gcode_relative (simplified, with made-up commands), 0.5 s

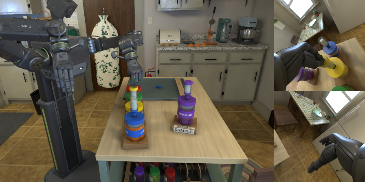R 475 -308 1186, 1 0 -100, 79 -62 0, 81, tips 13 -10 103, 18 89 104, 3 90 105, -11 90 102, -24 88 86. L 551 -14 1098, 1 0 -100, -81 59 0, 0, tips 12 -33 105, 19 -40 105, 5 -40 105, -8 -34 54, -18 -33 49. Base. Camera 1059 -750 1447, -51 77 -39, 84 54 -2

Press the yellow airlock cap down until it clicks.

T1 G91 G1 X1.5 Y0.0 Z-0.7
T2 G91 G1 X1.6 Y0.1 Z14.4
T2 M100 (thumb) 0.3 0.0 0.2
T2 M100 (index) -0.5 1.2 -0.5
T2 M100 (middle) 0.1 0.6 0.5
T2 M100 (ring) 0.0 0.0 -1.2
T2 M100 (little) 0.3 0.0 -2.1
